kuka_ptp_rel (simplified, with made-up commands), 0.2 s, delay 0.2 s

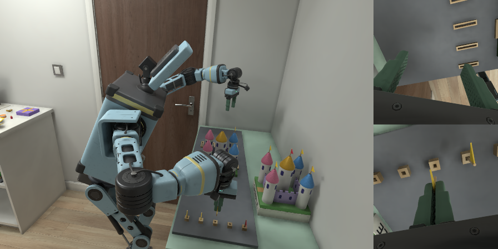R joints 116 79 -92 115 93 -86 -44, 417 -403 951, 1 8 -100, -98 18 0, 2. L joints 137 39 -99 75 -74 99 1, 577 285 1115, 0 0 -100, -58 -82 0, 74. Torso joints 427. Base. Camera 258 -1063 1570, 4 92 -40, 100 -2 5

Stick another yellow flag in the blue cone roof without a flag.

R: PTP_REL {A1 2.56, A2 -7.23, A3 0.11, A4 -0.94, A5 1.73, A6 -1.18, A7 6.57}
R: GRIP(0.5)
L: PTP_REL {A1 -0.06, A2 0.04, A3 -0.02, A4 0.18, A5 -0.01, A6 -0.06, A7 0.12}
